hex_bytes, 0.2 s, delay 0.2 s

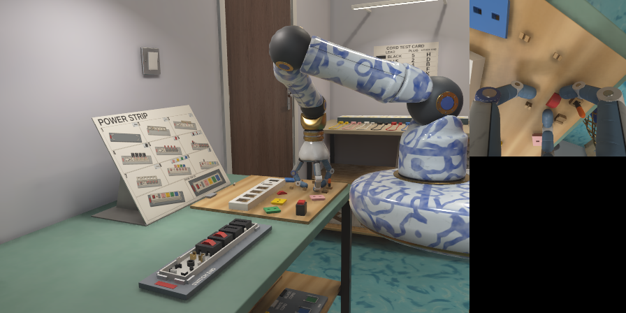R 226 339 1212, 0 100 -1, 87 -1 -49, 40, tips 0 -28 132, 24 14 132, -24 14 133. Base. Camera 348, -1 19 98, 100 4 0

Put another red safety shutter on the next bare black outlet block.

80080474A800800800B7F800800800800800800800800800800800800
